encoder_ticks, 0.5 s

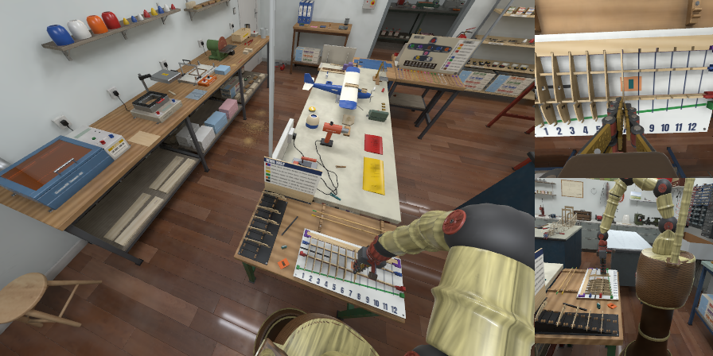R joints -2 19 46 101 -2 18 -12, 454 8 89, -7 -2 -100, 28 -96 0, 2. Torso joints 415. Base. Camera 40 234 1041, 51 36 -78, 58 -82 0
2030,2261,2570,3192,2021,2258,1910,2,415,0,0,2048

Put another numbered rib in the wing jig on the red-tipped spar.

2029,2272,2576,3185,2011,2247,1921,0,415,0,0,2048
